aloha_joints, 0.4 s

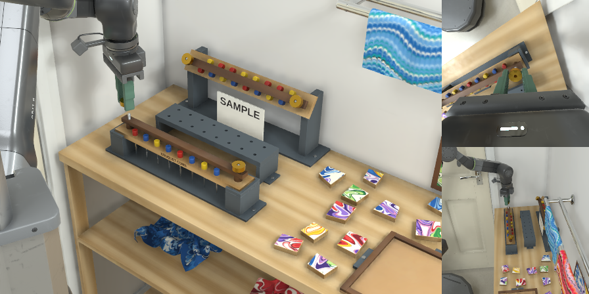R joints 32 50 64 0 66 -124, 537 -378 134, -1 0 -100, 100 3 -1, 26. Torso joints 394. Camera -747 37 944, 73 -37 -57, -44 -90 1
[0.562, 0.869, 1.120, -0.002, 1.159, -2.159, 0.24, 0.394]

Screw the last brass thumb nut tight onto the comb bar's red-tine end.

[0.567, 0.903, 1.128, -0.002, 1.116, -2.171, 0.00, 0.394]
